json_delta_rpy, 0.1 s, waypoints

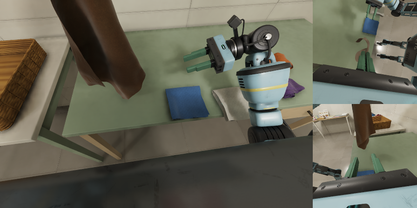R 512 -165 987, 4 94 -33, 99 -1 11, 39. L 520 103 1239, 0 -41 -91, -100 0 1, 2. Base. Head -8 58. Camera 187 -10 1281, 52 -7 -85, -14 -99 0

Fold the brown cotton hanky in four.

{"right": {"position": {"x": 0.2, "y": -1.1, "z": 0.6}, "rotation": {"roll": -0.1, "pitch": -0.4, "yaw": 0.1}}, "left": {"position": {"x": 0.8, "y": 0.4, "z": 0.3}, "rotation": {"roll": 0.0, "pitch": 0.0, "yaw": -0.1}, "grip": 0.00}, "base": {"forward": -34.1, "left": 35.1, "turn_left": 0.0}, "head": {"pan": 0.1, "tilt": -0.1}}
